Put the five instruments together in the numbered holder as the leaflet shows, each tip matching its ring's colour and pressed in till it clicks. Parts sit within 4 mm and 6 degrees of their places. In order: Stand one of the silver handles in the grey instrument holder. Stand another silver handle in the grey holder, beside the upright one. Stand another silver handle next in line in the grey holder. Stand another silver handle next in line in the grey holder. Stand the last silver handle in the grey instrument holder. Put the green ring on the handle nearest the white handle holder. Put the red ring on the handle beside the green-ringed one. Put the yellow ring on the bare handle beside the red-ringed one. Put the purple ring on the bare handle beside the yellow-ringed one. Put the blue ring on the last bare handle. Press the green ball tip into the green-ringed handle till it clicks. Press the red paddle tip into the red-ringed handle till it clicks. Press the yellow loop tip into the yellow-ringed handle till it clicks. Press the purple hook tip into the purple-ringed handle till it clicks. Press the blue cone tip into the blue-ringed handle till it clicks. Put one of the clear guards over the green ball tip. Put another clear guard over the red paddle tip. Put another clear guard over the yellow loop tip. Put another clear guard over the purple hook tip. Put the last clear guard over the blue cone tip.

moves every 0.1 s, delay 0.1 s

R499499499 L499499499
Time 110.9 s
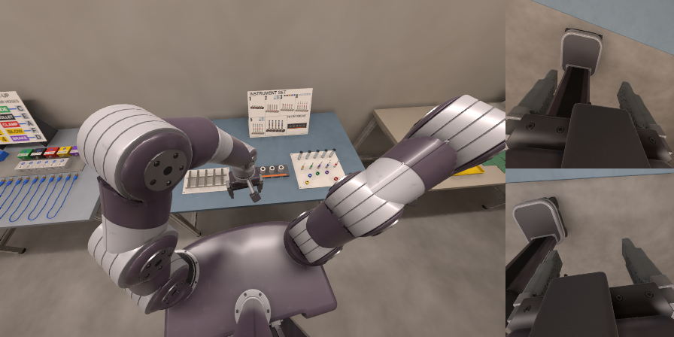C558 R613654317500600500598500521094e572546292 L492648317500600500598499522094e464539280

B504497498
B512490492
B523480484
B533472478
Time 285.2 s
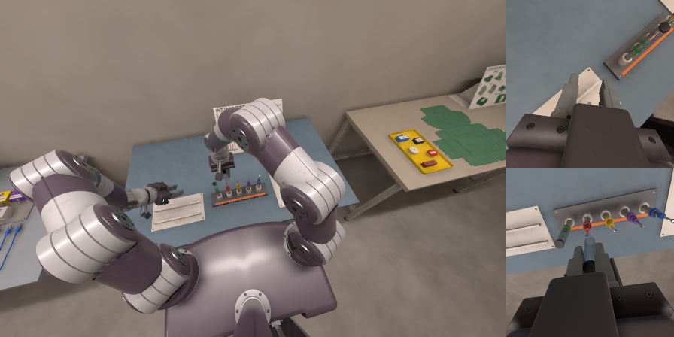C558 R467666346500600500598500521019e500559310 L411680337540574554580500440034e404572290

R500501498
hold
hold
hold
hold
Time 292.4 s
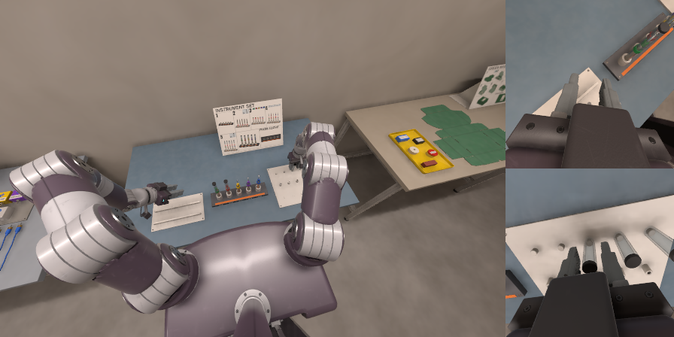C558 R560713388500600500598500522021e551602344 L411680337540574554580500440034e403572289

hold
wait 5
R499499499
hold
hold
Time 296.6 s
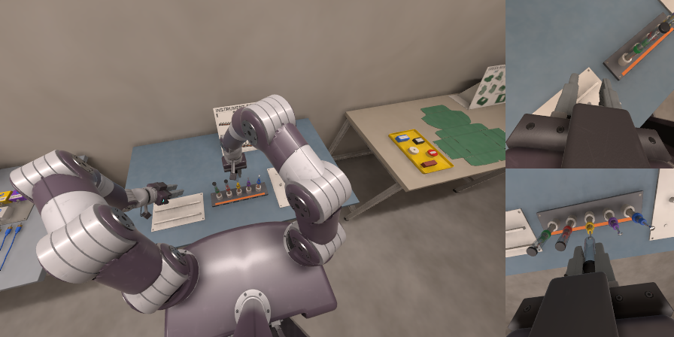C558 R479671349500600500598500522019e505559314 L411680337540574554580500440034e403572290

R501519499
R502517499
R502514499
R501512499
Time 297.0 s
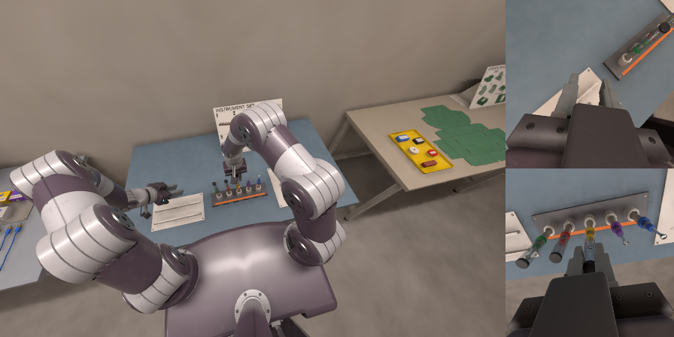C558 R479679349500600500598500522019e503565317 L411680337540574554580500440034e403572290

R501512499
R501511499
R501509499
R501504499e501506499 Le499500500
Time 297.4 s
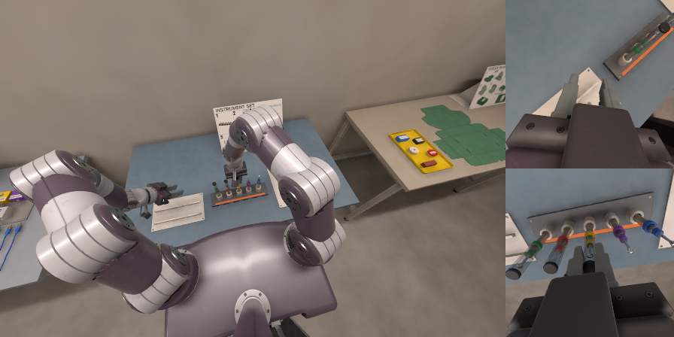C558 R479685349500600500598500521019e501569319 L411680337540574554580500440034e403572290

hold
hold
hold
hold
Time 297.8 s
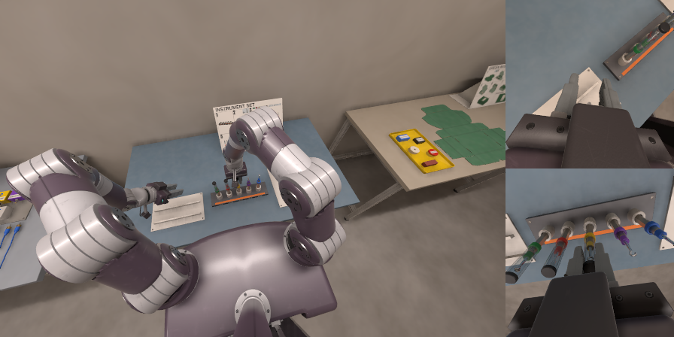C558 R479685349499600500598500522019e501569318 L411679337540574554580500440034e403571290

hold
R502500500
hold
hold
hold
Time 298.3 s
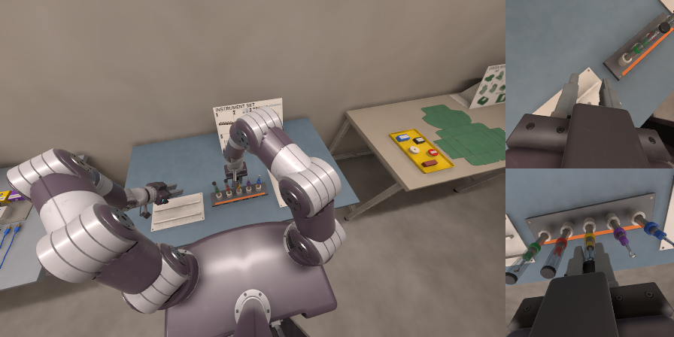C558 R479685349499600500598500521019e502569318 L411679337540574554580500440034e403571290

R501499499500500500516
hold
hold
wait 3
R501492500
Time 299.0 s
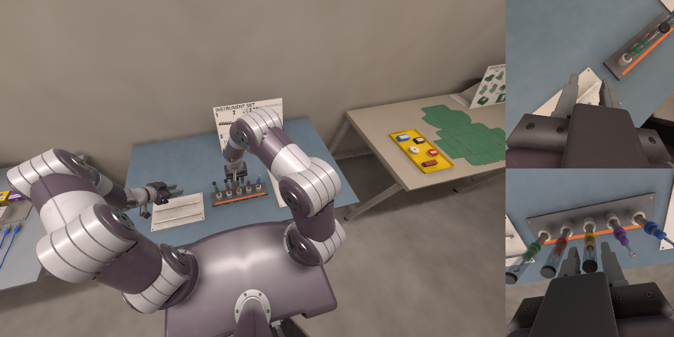C558 R479685349500600500598500522035e502569318 L411679337540574554580500440034e403571290

R501483500
R502470500
R506461501
R519463507
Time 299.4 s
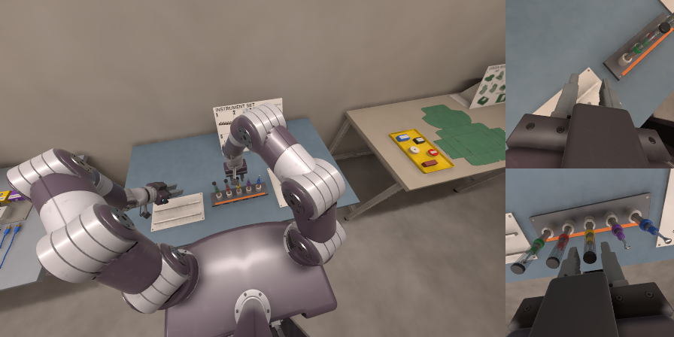C558 R479678349499600500598501522035e504564316 L411679337541574554580500440034e403571289

R534472514
R544489519
R548505522
R549515521
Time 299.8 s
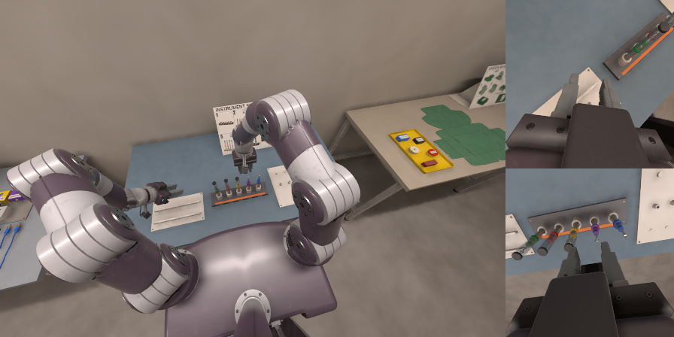C558 R492666355499600500598501521035e513557315 L411679337541574554580500440034e403571290

R549518521
R549518520
R549518520
R549519521
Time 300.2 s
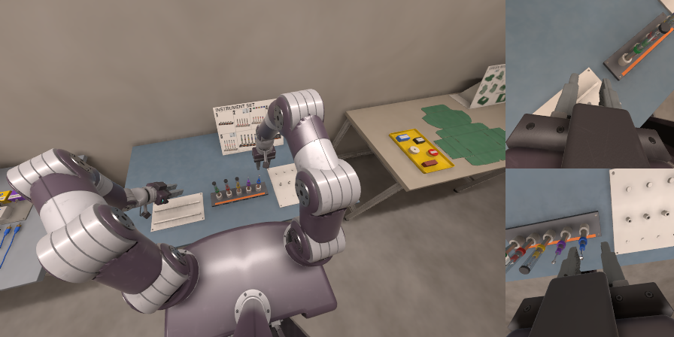C558 R513674364499600500598501522035e524562323 L411679337540574554580500440034e403571289

R549519521
R548519520
R548519520
R548518521
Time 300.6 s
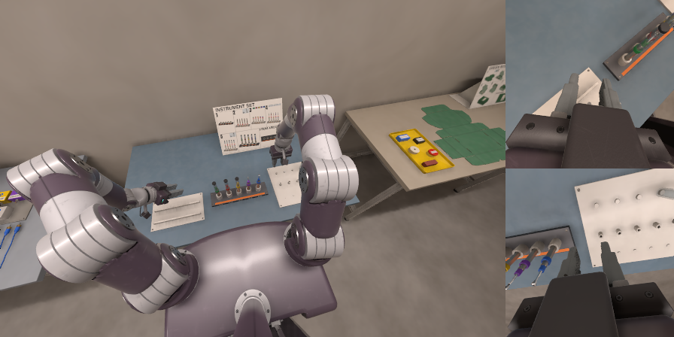C558 R533682373499600500598501522035e535570331 L411679337540574554580500440034e403571289

R548518521
R548519520
R548519520
R546519520
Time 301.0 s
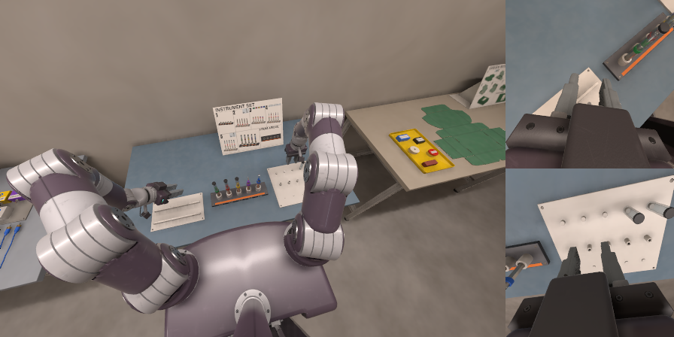C558 R557691384499600499598501521035e550584339 L411679337540574554580500440034e403571289

R541519518
R529516512
R517511506
R508505502
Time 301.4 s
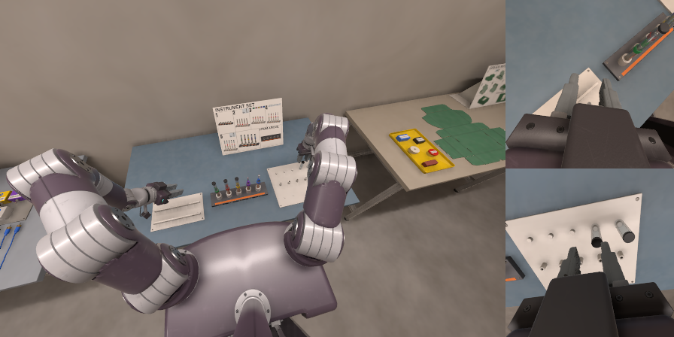C558 R571698390499600499598501522035e557593341 L411679337540574554580500440034e403571289

hold
hold
hold
hold
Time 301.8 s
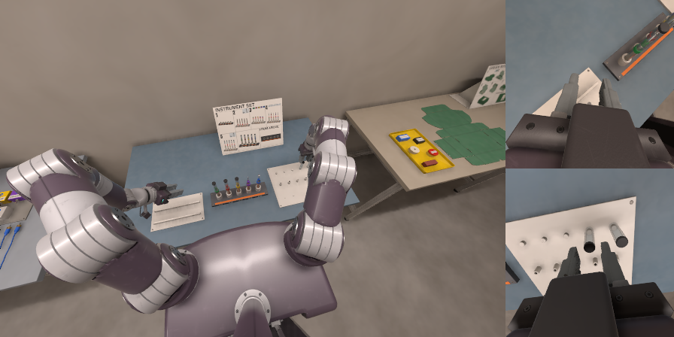C558 R573700391500600500598500522035e558595342 L411679337540574554580500440034e403571289

hold
R499499499
hold
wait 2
R500504499
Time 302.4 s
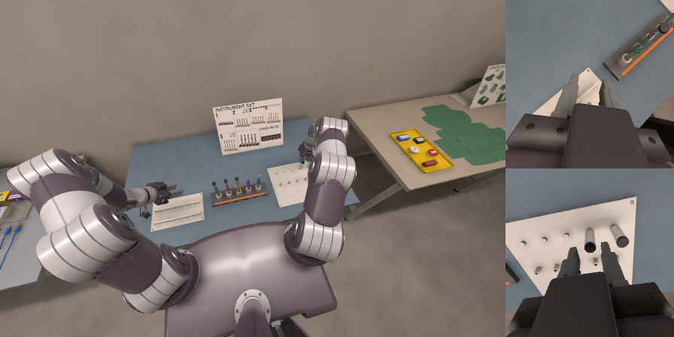C558 R573700391500600500598500522035e558595342 L411679337540574554580500440034e403571289

R500511499
R500519499
R500524499
R500521499
